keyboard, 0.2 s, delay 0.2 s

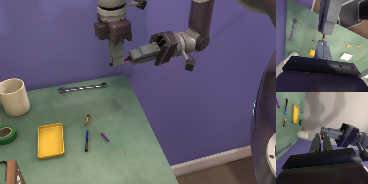R -9 404 664, -86 0 -51, 21 -91 -36, 14. L -53 397 637, 4 100 2, 50 0 -86, 5. Camera 614, 0 62 78, 100 -1 0

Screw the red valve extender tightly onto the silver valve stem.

R> a1 i22 j13 L> x5
